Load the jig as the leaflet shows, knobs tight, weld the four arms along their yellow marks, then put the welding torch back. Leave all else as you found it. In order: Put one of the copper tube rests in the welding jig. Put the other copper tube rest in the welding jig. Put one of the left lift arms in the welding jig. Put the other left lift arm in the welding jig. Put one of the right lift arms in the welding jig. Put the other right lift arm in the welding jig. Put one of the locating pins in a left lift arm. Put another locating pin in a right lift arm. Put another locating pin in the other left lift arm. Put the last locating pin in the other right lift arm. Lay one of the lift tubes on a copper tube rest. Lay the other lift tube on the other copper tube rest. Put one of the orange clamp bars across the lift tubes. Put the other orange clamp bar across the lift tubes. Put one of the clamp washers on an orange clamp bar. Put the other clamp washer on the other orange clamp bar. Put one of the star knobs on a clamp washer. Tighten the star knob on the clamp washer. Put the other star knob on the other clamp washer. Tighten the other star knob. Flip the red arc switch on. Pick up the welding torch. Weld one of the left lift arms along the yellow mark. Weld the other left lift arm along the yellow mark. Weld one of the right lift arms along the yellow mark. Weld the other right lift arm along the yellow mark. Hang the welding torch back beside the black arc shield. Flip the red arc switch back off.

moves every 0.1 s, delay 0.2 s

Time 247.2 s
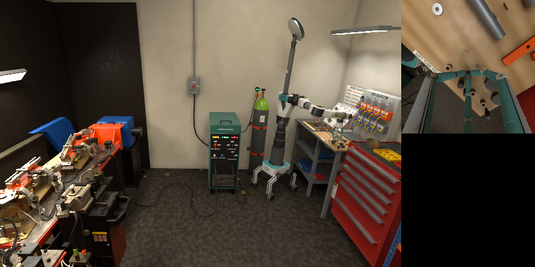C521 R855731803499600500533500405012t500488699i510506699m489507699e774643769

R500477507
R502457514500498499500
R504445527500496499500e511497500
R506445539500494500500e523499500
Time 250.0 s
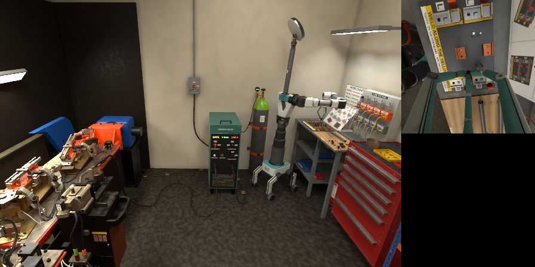C521 R879710937500600500579500439011t500488699i510506699m489507699e871642849

R510507571501492499500
R509518566500493499500
R508533559500495499500
R507542551
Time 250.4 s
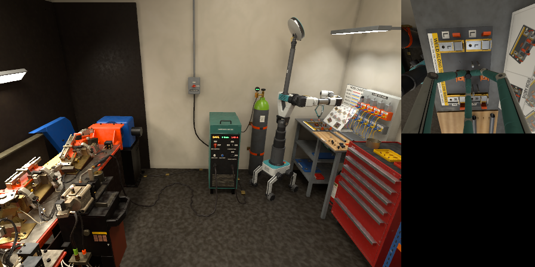C521 R883712960500600500585500447011t500488699i510506699m490507699e872642872

R504535534
R502521518
hold
hold
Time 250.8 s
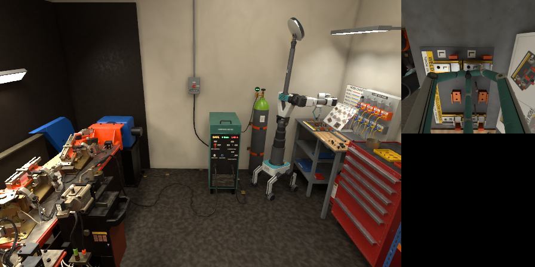C521 R885723973500600499586500449011t500488699i510506699m490507699e870647884

hold
R498499500501500500500
hold
R498501500
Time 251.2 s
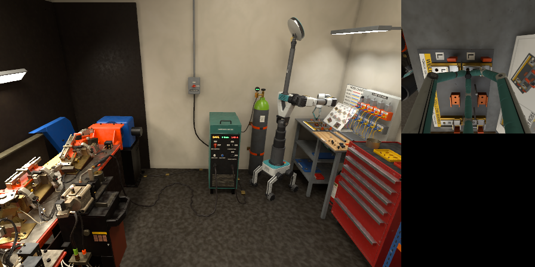C521 R885724973500600500586500449011t500488699i510506699m490507699e870648885

R498506500
R498510500
R498512500i483490493m516489493
R498509500
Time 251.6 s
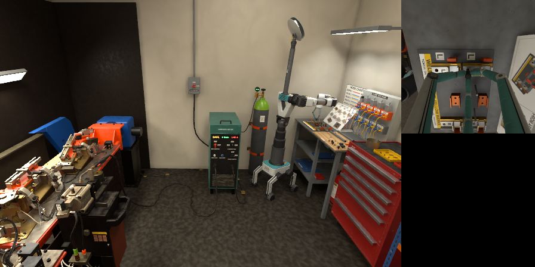C521 R885726973500600500586500449011t500488699i510506699m490507699e870649885

hold
hold
R499500500
hold
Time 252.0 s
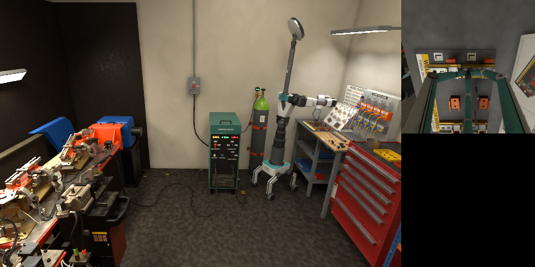C521 R885729973500600500586500449011t500488699i510506699m489507699e870650885

hold
hold
hold
R498499500
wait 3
R498504500
R498508500
R499509500
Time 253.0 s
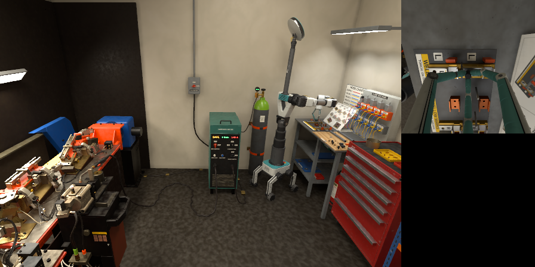C521 R885729973500600501586500449011t500488699i510506699m489507699e870650885

hold
hold
hold
Rt500510497i487493495m512492495
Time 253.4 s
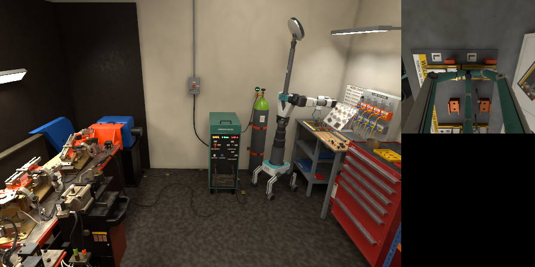C521 R885731973500600500586500449011t500488699i510506699m489506699e870651885

Rt500503499i496497499m504497499
Rt500499500i501500500m499500500
Rt500499500i501501500m499501500
Rt500499500i501501500m498501500
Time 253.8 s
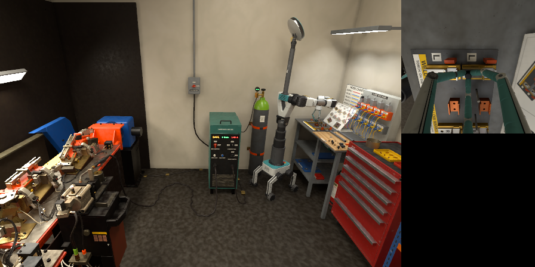C521 R885731973500600500586500449013t500487699i511506700m489507699e870651885

Rt500498500i502501500m498501500
Rt500497500i503502500m497502500
Ri504502500m498501500
hold
Ri503501500
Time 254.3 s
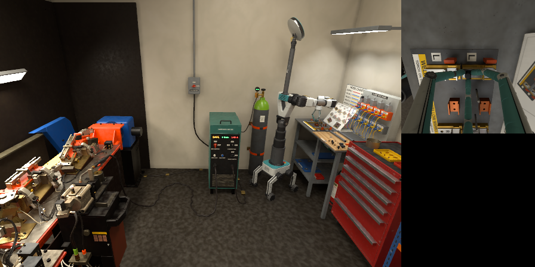C521 R885732973500600500586500449021t500483699i514509699m485509699e870652885

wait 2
R497478496500501500500t500497500i505501501m498501500
R496459488500502500500i506502501
R492451472500506500500i503501500m498501500
R489459456500511500500i499500500
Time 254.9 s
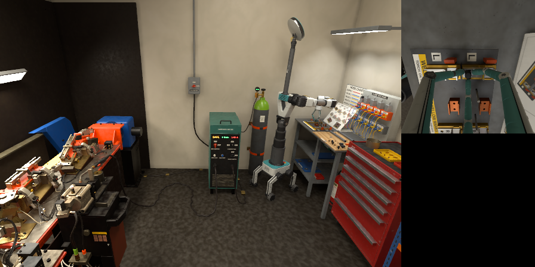C521 R885729972500600500586500448026t500481700i518510700m484510699e870649883

R486475442500514500500
R485487434499515500500
R483494430499516501500
R483498428499516501500
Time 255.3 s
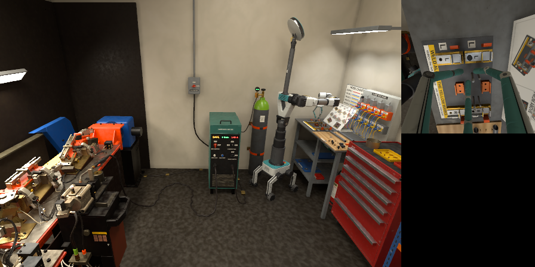C521 R882718961501600501581500441028t500480700i519510700m483510699e872645872

R482499428499516501500
R483499428499516501500
R482499428499516501500e482497429
R482499428499516501500
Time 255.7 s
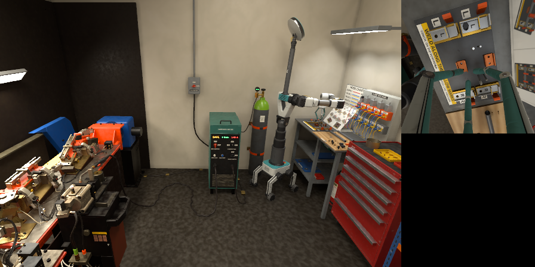C521 R877716936501600501568500426028t500480700i518510700m483510699e870645844

R482499428499516500500
R482498429500516500500
R483499428500516500500
R483499428499516501500
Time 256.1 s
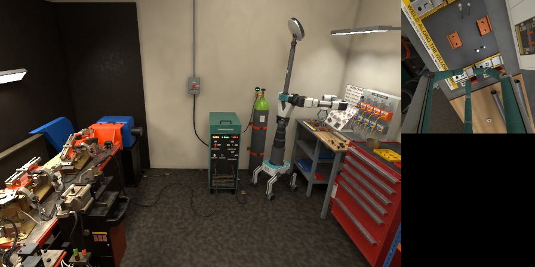C521 R872716913501600501554500416028t500480700i518510700m483510699e862644821

R483499428499516501500
R482499429499515501500
R482499429499515501500
R482499428499516500500
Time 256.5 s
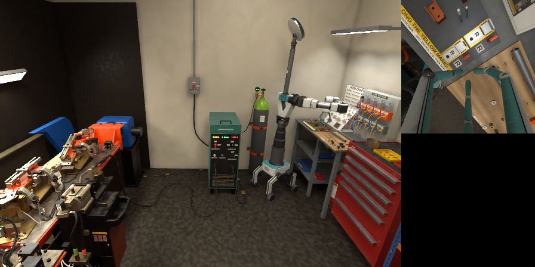C521 R867716889501600501538500407028t500480700i518510700m483510699e847644799

R483499428499516500500
R483499428499516500500
R483498428500516500500
R483498429500516500500e418495464
